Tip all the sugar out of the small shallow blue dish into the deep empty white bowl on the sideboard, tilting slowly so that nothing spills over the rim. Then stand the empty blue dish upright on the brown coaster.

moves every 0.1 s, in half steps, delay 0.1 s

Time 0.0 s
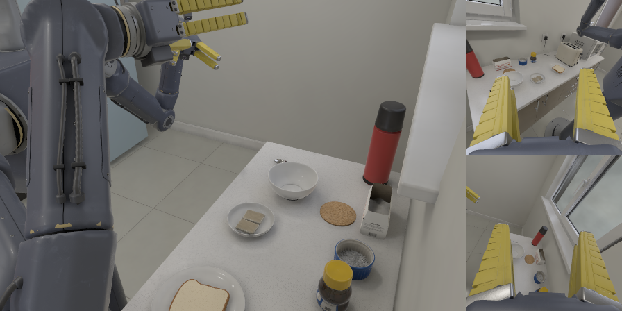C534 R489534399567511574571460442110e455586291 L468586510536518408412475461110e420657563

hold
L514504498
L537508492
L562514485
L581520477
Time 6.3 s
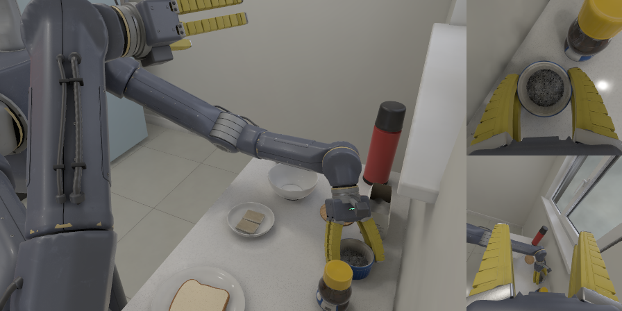C534 R489534399567511574571460442110e455586291 L566668387510579440401500484083e492629476

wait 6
L502478502
L500456504500498500500
L492438519500492500500
L480432536500484502500e509498567
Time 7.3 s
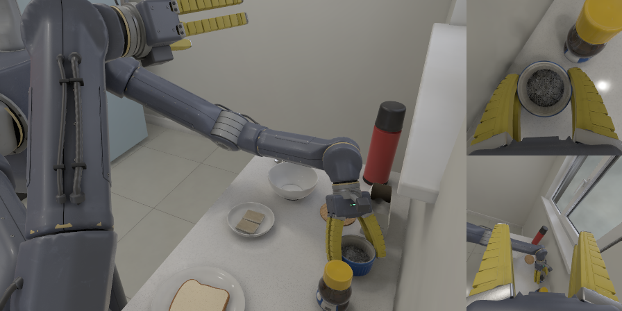C534 R489534398567511574571460442110e455586291 L566664388510579440401500484083e493627477

L472436557500476502500e504506591
L464444570500470500500e500504607
L459458580500464500500e495500616
L457470584500462502500e491492614
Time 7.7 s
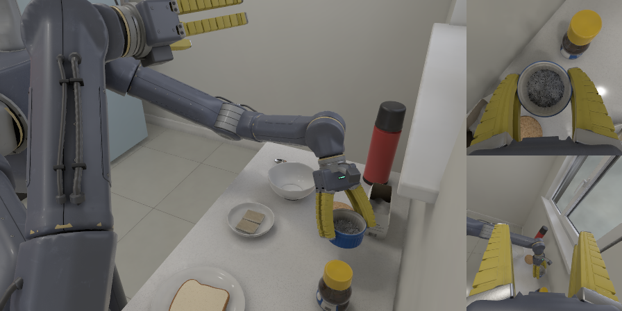C534 R489534398567511574571460442110e455586291 L561650398521579443406501467083e494628495

L457482584500464502500e488488607
L457490582500464502500e487482601
L457496584500462502500e483482595
L457500584500462502500e482478589
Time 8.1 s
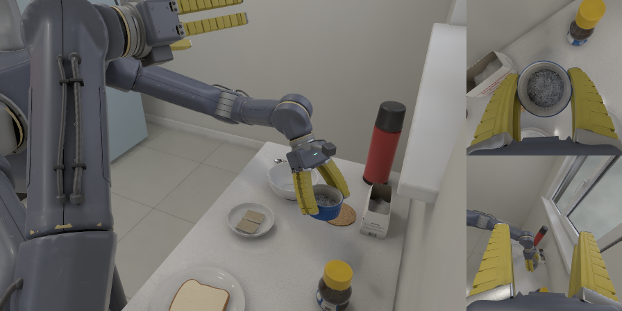C534 R489534399567511574571460442110e455586291 L550646418538579452420501439083e491625522

L459502584500462502500e481476582
L458502586500462502500e481470578
L456502586500462502500e482462574
L459502582502464500500e494426576
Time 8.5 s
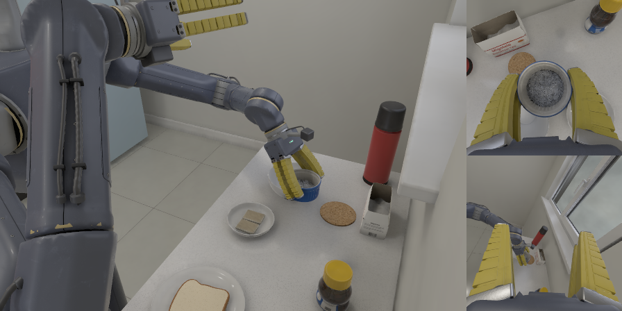C534 R489534399567511574571460442110e455586291 L542646434548579462438500422083e487621535

L461502578502466500500e504386571
L466500573500468502500e510364557
L471500559500474502500e510376537
L479500546502480502500e508396521
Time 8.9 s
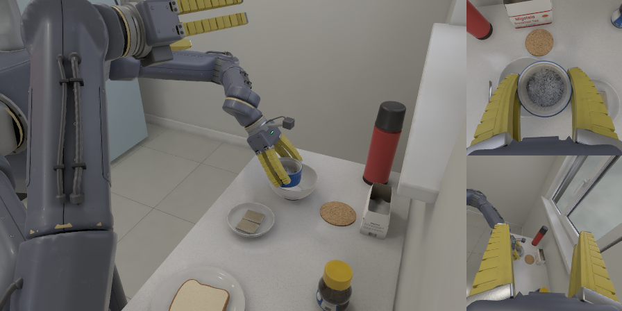C534 R489534399567511574571460442110e455586291 L534646450556579475459500409083e487601550

L487500527502488502500e505436507
Le502472502
L500500502
hold
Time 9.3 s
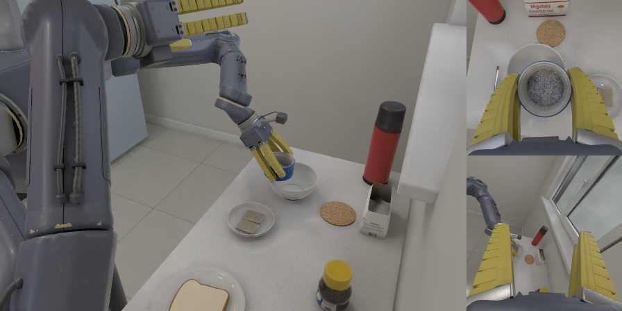C534 R489534399567511574571460442110e455586292 L530647456558579480468500405083e488587553

hold
hold
hold
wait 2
L498496498497498510500
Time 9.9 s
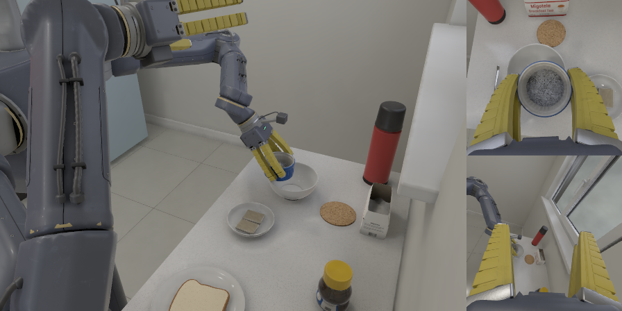C534 R489534399567511574571460442110e455586291 L531647456558579481468500405083e488587553

L496494496496494520500
L494492495495490526500
L492490495493490531500
L492490495490490533500
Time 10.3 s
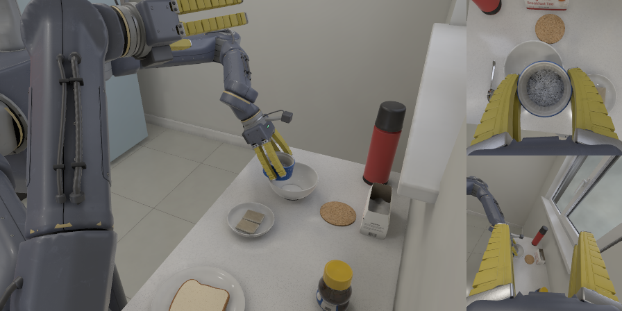C534 R489534398567511574571460442110e455586291 L530646455549585481472494404083e489586552

L490490495490490535500
L491492493490490535500
L491492493488490535500e502498496
L491494493488490533500
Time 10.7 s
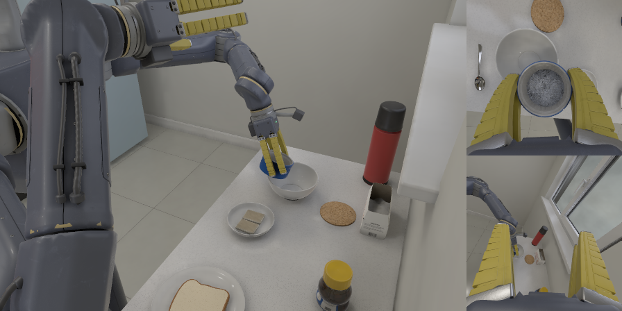C534 R489534398567511574571460442110e455586291 L528644454528593477483482403083e489586551

L491492493488490533500
L491494493486490533500
L493494493486490533500
L495496493486490533500
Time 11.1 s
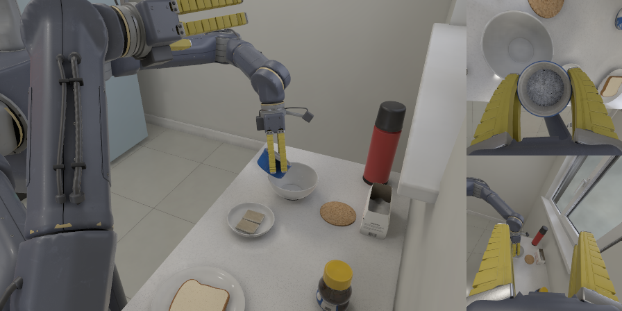C534 R489534398567511574571460442110e455586291 L526643453506595470496470405083e489587550

L495496491484492532500
L497498494485492530500
L498498496487492529500
L500498496487494527500
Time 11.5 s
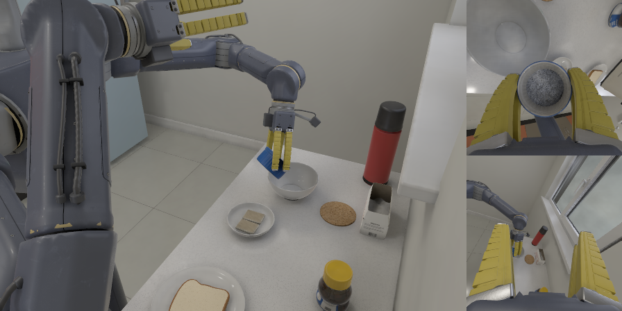C534 R489534399567511574571460442110e455586291 L525642451487590459510461409083e489591550

L502500496487494525500
L504500498487494523500
L504500500488496521500
L504500500488496521500
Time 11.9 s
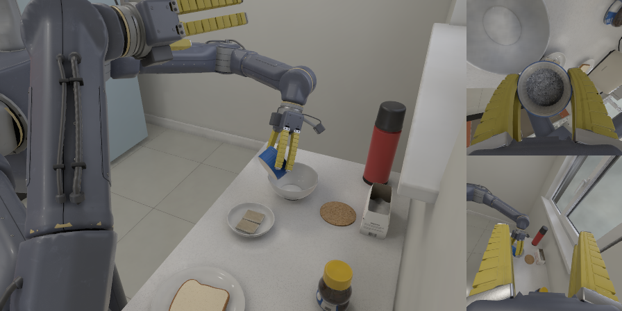C534 R489534399567511574571460442110e455586291 L525642450472582450522455413083e489596548

L504498500490496519500
L506498501490496517500
L506498501490496517500
L506498501490496517500
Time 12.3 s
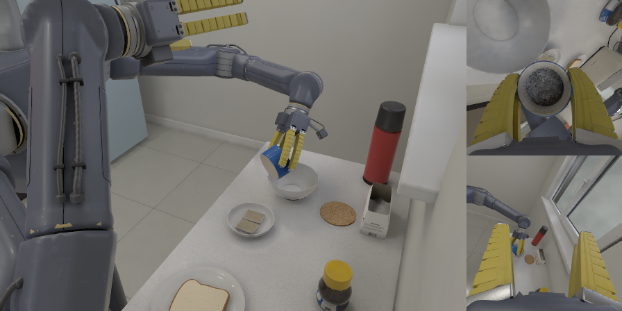C534 R489534398567511574571460442110e455586291 L526642451463573443531452418083e489599547

L506496501490498515500
L504498502490498515500
L504498502490498515500
L504498502492498515500
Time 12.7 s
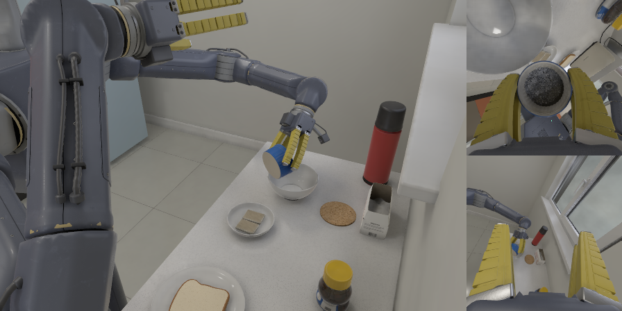C534 R489534398567511574571460442110e455586291 L528642451456564437539450422083e489602546

L506496501492498513500
L506496503491498513500
L506498505491500513500
L508498505490500515500
